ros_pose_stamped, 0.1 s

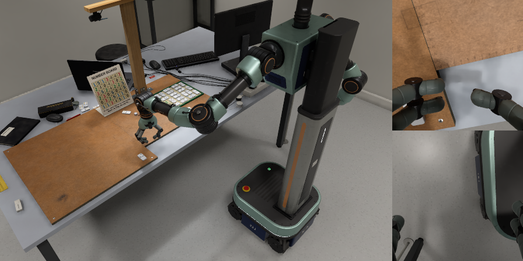R 2 -309 447, 0 0 -100, 9 100 0, 126, tips 0 -75 146, 12 74 147, -12 74 147. L 413 585 788, 0 2 -100, -29 -96 -2, 27, tips 0 23 130, 12 -21 130, -12 -21 131. Base. Camera -588 1181 1793, 57 -51 -64, -69 -73 -3
right_pose: {position: {x: 0.0022, y: -0.3091, z: 0.4472}, orientation: {x: 0.044, y: 0.999, z: 0.001, w: 0.001}}
right_gripper: {position: 0.1261}
right_thumb: {thumb_x: 0.0000, thumb_y: -0.0749, thumb_z: 0.1456}
right_index: {index_x: 0.0115, index_y: 0.0736, index_z: 0.1467}
right_middle: {middle_x: -0.0115, middle_y: 0.0736, middle_z: 0.1467}
left_pose: {position: {x: 0.4134, y: 0.5854, z: 0.7881}, orientation: {x: -0.989, y: 0.148, z: 0.000, w: 0.008}}
left_gripper: {position: 0.0272}
left_thumb: {thumb_x: 0.0000, thumb_y: 0.0229, thumb_z: 0.1300}
left_index: {index_x: 0.0115, index_y: -0.0213, index_z: 0.1303}
left_middle: {middle_x: -0.0115, middle_y: -0.0214, middle_z: 0.1310}
base: {forward: 0.0000, left: 0.0000, turn_left: 0.000}

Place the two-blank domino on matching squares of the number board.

right_pose: {position: {x: 0.0023, y: -0.3092, z: 0.4471}, orientation: {x: 0.044, y: 0.999, z: 0.001, w: 0.000}}
left_pose: {position: {x: 0.3933, y: 0.6295, z: 0.7884}, orientation: {x: -0.997, y: 0.072, z: -0.001, w: 0.001}}
left_gripper: {position: 0.0277}
left_thumb: {thumb_x: 0.0000, thumb_y: 0.0230, thumb_z: 0.1299}
left_index: {index_x: 0.0115, index_y: -0.0214, index_z: 0.1302}
left_middle: {middle_x: -0.0115, middle_y: -0.0215, middle_z: 0.1309}
